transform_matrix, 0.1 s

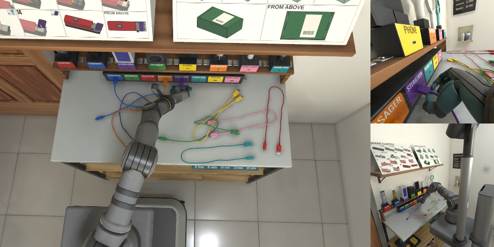R 671 -184 25, 79 0 -62, 0 -100 0, 5, tips 14 25 91, 15 50 92, 5 37 60. Base. Camera 166 -216 1145, 29 1 -96, 3 -100 0
matrix: 0.615 0.002 0.788 0.671 -0.001 -1.000 0.004 -0.184 0.788 -0.004 -0.615 0.025; gripper: 0.005; thumb: 0.014 0.025 0.091; index: 0.015 0.050 0.092; middle: 0.005 0.037 0.060
base: 0.000 0.000 0.000

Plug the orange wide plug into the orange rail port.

matrix: 0.615 0.001 0.789 0.676 -0.001 -1.000 0.002 -0.186 0.789 -0.002 -0.615 0.025; gripper: 0.000; thumb: 0.018 0.049 0.076; index: 0.021 0.027 0.075; middle: 0.005 0.037 0.058
